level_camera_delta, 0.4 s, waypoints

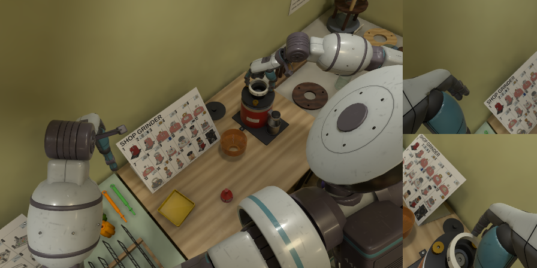R 171 958 840, 0 100 0, -92 0 38, 55, tips 23 7 153, 21 109 155, 9 56 79. L -342 699 411, 0 100 0, 45 0 -89, 119, tips 21 14 152, 30 -130 154, 6 -130 154. Base. Camera 1208, -7 85 53, 100 9 0

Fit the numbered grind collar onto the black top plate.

R500515499501500500485t501518500i501481500m500500500 L500500500 B500500500
